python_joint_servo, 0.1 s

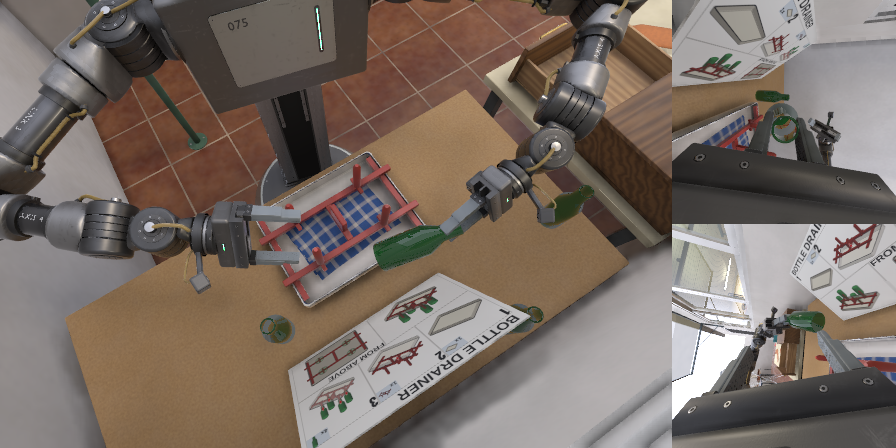R joints 82 56 -89 127 -6 0 -33, 497 -81 1118, 31 94 -15, 37 -26 -89, 90. L joints 86 64 -98 112 -10 19 -28, 550 189 1053, 32 -90 -29, -14 -35 93, 29. Torso joints 720. Base. Camera 700 -38 1678, -34 5 -94, 30 95 -5
right.servo_j([1.435, 0.984, -1.561, 2.216, -0.113, 0.008, -0.568])
right.gripper.move(0.090)
left.servo_j([1.499, 1.110, -1.716, 1.962, -0.174, 0.327, -0.480])
left.gripper.move(0.029)
torso.move(0.720)
base.move(0.000, 0.000, 0.000)

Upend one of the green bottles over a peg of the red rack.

right.servo_j([1.434, 0.984, -1.561, 2.215, -0.112, 0.009, -0.569])
left.servo_j([1.325, 1.059, -1.678, 2.014, 0.100, 0.258, -0.413])
left.gripper.move(0.000)
